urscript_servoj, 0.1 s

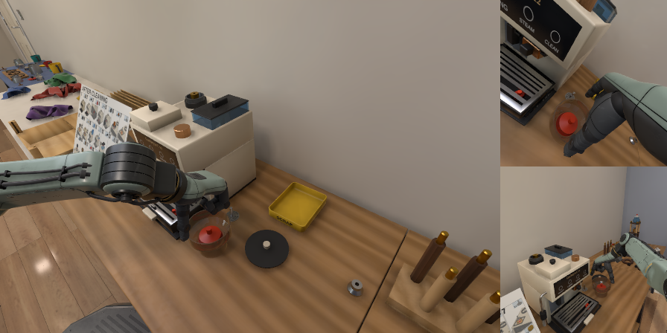R joints 62 -3 100 31 -74 -56, 375 -315 859, 2 0 -100, 99 -15 2, 80, tips 20 -12 148, 20 122 149, 8 52 89, -13 49 79. Torso joints 781. Camera 82 -630 1309, 68 42 -60, 49 -87 -6
servoj([1.0849, -0.0607, 1.7399, 0.5428, -1.2875, -0.9861])
rq_move(78)
set_thumb([0.020, -0.012, 0.148])
set_index([0.020, 0.122, 0.149])
set_middle([0.008, 0.052, 0.089])
set_ring([-0.013, 0.049, 0.079])
set_torso([0.781])

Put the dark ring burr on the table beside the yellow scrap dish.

servoj([1.0769, -0.0557, 1.8454, 0.5260, -1.3793, -0.9207])
rq_move(111)
set_thumb([0.019, -0.001, 0.149])
set_index([0.019, 0.115, 0.150])
set_middle([0.008, 0.052, 0.088])
set_ring([-0.013, 0.049, 0.080])
